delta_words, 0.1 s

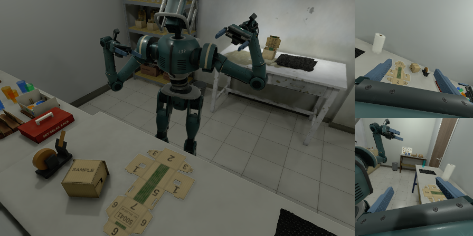R -242 401 1073, 81 15 -57, -49 -38 -79, 110. L 231 281 914, -64 12 -76, -76 -27 59, 110. Base. Camera 782, 0 62 79, 100 0 0

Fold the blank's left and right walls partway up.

R right 0 L right 0 B502503499
